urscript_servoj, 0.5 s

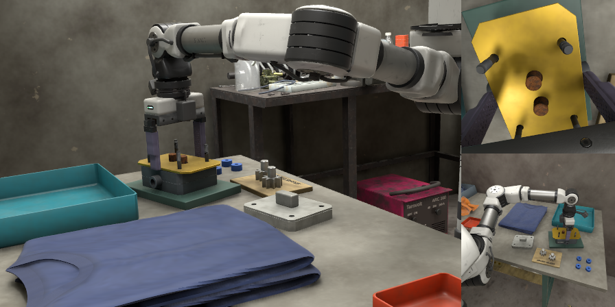R joints -43 106 88 101 74 89 -8, 739 -77 73, 0 -1 -100, -76 -65 0, 100. Torso joints 583. Base. Camera 696 1056 328, -5 -97 -22, -100 6 -6
servoj([-0.7545, 1.8455, 1.5319, 1.7582, 1.2934, 1.5487, -0.1384])
rq_move(24)
set_torso([0.583])
set_base([0.000, 0.000, 0.0000])

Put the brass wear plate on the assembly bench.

servoj([-0.7527, 1.9006, 1.4682, 1.7138, 1.2298, 1.6114, -0.1182])
rq_move(47)
set_base([0.000, 0.000, 0.0001])
